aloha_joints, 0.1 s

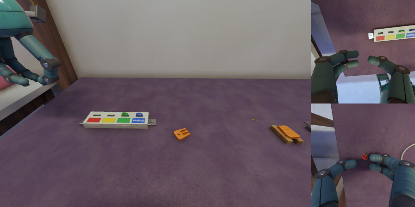R joints 26 98 -55 66 -63 58 56, 292 -705 13, 0 1 -100, -9 100 1, 27, tips 0 -23 129, 12 22 131, -12 21 130. L joints 86 74 -77 116 -87 80 -40, 415 240 132, -1 0 -100, -18 -98 0, 18, tips 0 18 130, 12 -17 131, -12 -17 130. Torso joints 474. Base. Head 0 36. Camera 195 0 242, 81 0 -59, 0 -100 0
[1.506, 1.287, -1.337, 2.016, -1.522, 1.402, -0.692, 0.14, 0.000, 0.018, 0.130, 0.012, -0.017, 0.131, -0.012, -0.017, 0.130, 0.454, 1.702, -0.954, 1.157, -1.101, 1.015, 0.983, 0.21, 0.000, -0.023, 0.129, 0.012, 0.022, 0.131, -0.012, 0.021, 0.130, 0.474, 0.000, 0.000, 0.000, 0.001, 0.629]

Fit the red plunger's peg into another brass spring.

[1.506, 1.287, -1.337, 2.016, -1.522, 1.402, -0.692, 0.15, 0.000, 0.019, 0.130, 0.012, -0.017, 0.131, -0.012, -0.016, 0.130, 0.420, 1.705, -0.919, 1.167, -1.103, 1.010, 0.550, 0.21, 0.000, -0.023, 0.129, 0.012, 0.022, 0.131, -0.012, 0.021, 0.130, 0.474, 0.000, 0.000, 0.000, 0.000, 0.626]
